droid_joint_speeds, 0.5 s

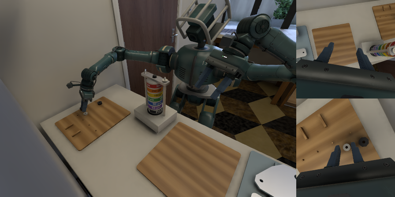R joints 112 64 -116 77 -96 67 42, 569 -504 57, 37 -19 -91, -46 -89 0, 30. L joints 118 42 -76 95 -78 87 23, 492 128 321, 47 -34 -81, -59 -81 0, 63. Torso joints 242. Base. Camera 914 168 573, -68 -43 -59, -50 86 -4

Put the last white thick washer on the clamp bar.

[-0.04, 0.00, -0.01, 0.00, -0.03, -0.04, 0.03, 0.74, 0.00, 0.00, 0.00, 0.00, 0.00, 0.00, 0.00, 0.42, 0.000, 0.000, 0.000, 0.000]
